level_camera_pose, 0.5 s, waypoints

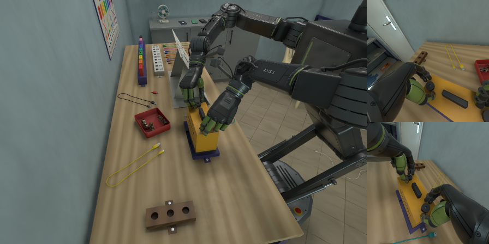R 56 426 593, 24 95 -21, -64 -1 -76, 33, tips 15 23 124, 23 71 125, 7 72 126, -10 40 66, -21 39 59. L 82 426 456, -26 95 15, 50 0 86, 34, tips 15 -23 125, 23 -70 126, 6 -72 126, -10 -40 66, -21 -39 59. Base. Camera 566, 0 67 74, 100 0 0
R514606398524595479436499424033t500500500i500500500m500500500r500500500l500500500 L521607364474595515550500586034t500500500i500500500m500500500r500500500l500500500 B500500500

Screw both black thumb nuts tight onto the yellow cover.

R514607398525595479438500422030t500503500i500499500m500497500l500500499 L521607364474596513543500590030t500497500i500504500m501505500
